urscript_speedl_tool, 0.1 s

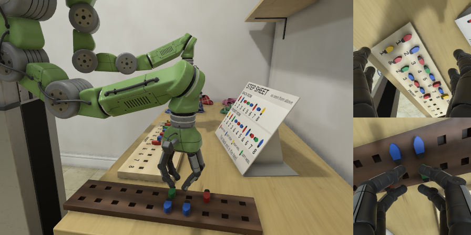R 15 306 500, -1 100 1, -92 -1 39, 18, tips 19 -17 147, 18 17 147, -18 17 147, -18 -17 147. L 53 191 1115, 0 100 0, 74 0 -68, 126, tips 18 74 147, 18 -74 147, -18 -74 147, -18 74 147. Base. Camera 379, 0 27 96, 100 -1 0

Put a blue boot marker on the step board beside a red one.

speedl(in_tool([0.105, -0.068, 0.066, -0.01, -0.04, -0.62]), a=5) # right
rq_move(218) # right
set_thumb([0.000, 0.000, 0.000]) # right
set_index([0.000, 0.000, 0.000]) # right
set_middle([0.000, 0.000, 0.000]) # right
set_ring([0.000, 0.000, 0.000]) # right
speedl(in_tool([-0.002, 0.003, -0.001, 0.00, 0.00, 0.00]), a=5) # left
rq_move(0) # left
set_thumb([0.000, 0.000, 0.000]) # left
set_index([0.000, 0.000, 0.000]) # left
set_middle([0.000, 0.000, 0.000]) # left
set_ring([0.000, 0.000, 0.000]) # left
set_base([0.000, 0.000, 0.00])
